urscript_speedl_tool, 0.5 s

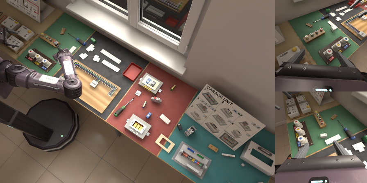R -561 1343 857, -41 71 58, 82 0 58, 85. L -901 1337 974, 68 71 19, 27 0 -96, 110. Base. Camera 1508, 0 92 38, 100 -1 0

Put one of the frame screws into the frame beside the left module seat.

speedl(in_tool([0.088, 0.071, 0.138, -0.14, 0.04, 0.13]), a=5) # right
rq_move(75) # right
speedl(in_tool([0.000, -0.001, 0.000, 0.00, 0.00, 0.00]), a=5) # left
rq_move(0) # left
set_base([0.000, -0.001, 0.000])
